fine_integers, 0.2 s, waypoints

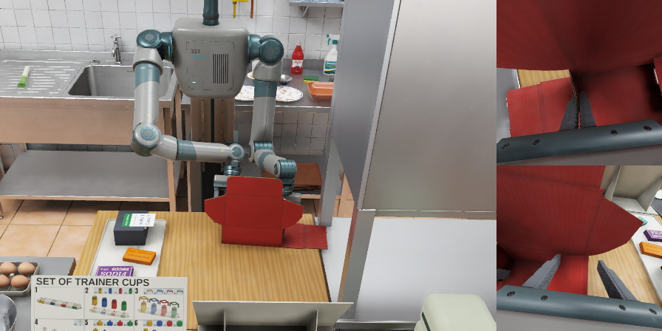R 580 84 91, 76 -6 -65, -8 -100 0, 87. L 572 284 18, 30 -3 -95, -11 -99 0, 5. Base. Camera 2089 94 1264, -85 3 -53, 2 100 3
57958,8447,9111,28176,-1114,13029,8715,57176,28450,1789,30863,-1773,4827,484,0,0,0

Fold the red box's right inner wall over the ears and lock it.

58051,8505,5910,28467,-1096,12620,6315,57012,28299,733,30718,-2042,4600,468,4,-24,2
